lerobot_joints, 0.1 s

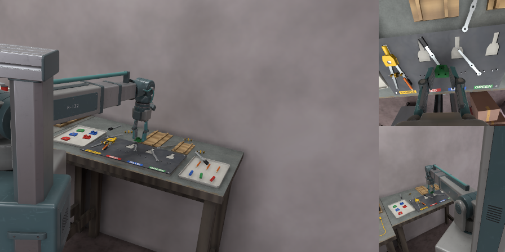R joints 34 89 85 85 0 -90 -5, 574 -348 83, 0 0 -100, -48 -87 0, 33. Torso joints 606. Base. Camera -797 -334 607, 94 -16 -31, -12 -98 13
{"j1.pos": 33.6, "j2.pos": 89.4, "j3.pos": 85.1, "j4.pos": 85.1, "j5.pos": 0.1, "j6.pos": -89.7, "j7.pos": -4.6, "grip.pos": 34, "t1.pos": 606.2, "forward.pos": 0.0, "left.pos": 0.0, "turn_left.pos": 0.0}

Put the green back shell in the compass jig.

{"j1.pos": 39.3, "j2.pos": 89.5, "j3.pos": 96.0, "j4.pos": 96.0, "j5.pos": 0.1, "j6.pos": -89.3, "j7.pos": -12.3, "grip.pos": 29, "t1.pos": 606.2, "forward.pos": 0.1, "left.pos": 0.1, "turn_left.pos": 0.0}
